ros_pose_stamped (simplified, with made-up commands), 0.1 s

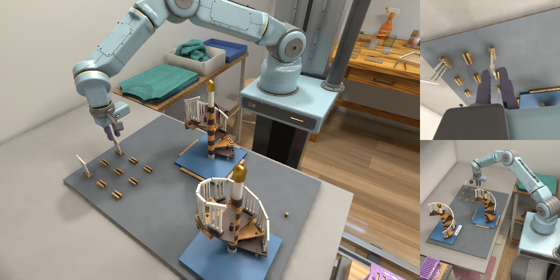R 636 -318 97, 0 0 -100, -100 0 0, 14. Base. Camera 939 286 566, -63 -45 -64, -57 82 -1
pose: {position: {x: 0.6357, y: -0.3175, z: 0.0973}, orientation: {x: -0.708, y: 0.706, z: 0.000, w: 0.000}}
gripper: {position: 0.0140}
base: {forward: 0.0000, left: 0.0000, turn_left: 0.000}

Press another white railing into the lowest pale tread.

pose: {position: {x: 0.6335, y: -0.3172, z: 0.0843}, orientation: {x: -0.708, y: 0.706, z: 0.000, w: 0.000}}
